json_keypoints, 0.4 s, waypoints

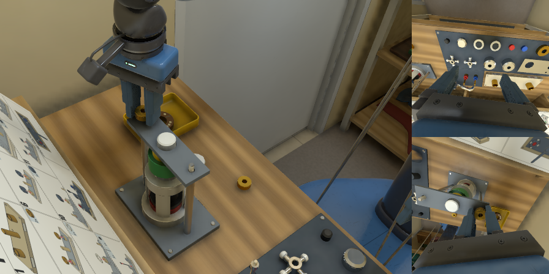R 692 -170 200, 0 0 -100, 52 -86 0, 25. L 467 221 185, 28 0 -96, 0 100 0, 94. Base. Camera 916 297 703, -41 -54 -73, -84 54 6
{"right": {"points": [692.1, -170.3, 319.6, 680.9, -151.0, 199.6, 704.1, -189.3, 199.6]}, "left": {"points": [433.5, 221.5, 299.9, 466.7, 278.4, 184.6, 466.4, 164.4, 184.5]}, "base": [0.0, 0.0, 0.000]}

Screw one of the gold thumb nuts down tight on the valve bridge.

{"right": {"points": [692.9, -171.0, 318.8, 684.8, -142.4, 198.7, 701.6, -199.8, 198.8]}, "left": {"points": [434.2, 221.3, 299.6, 467.4, 278.3, 184.3, 467.1, 164.3, 184.2]}, "base": [-0.1, 0.5, -0.001]}
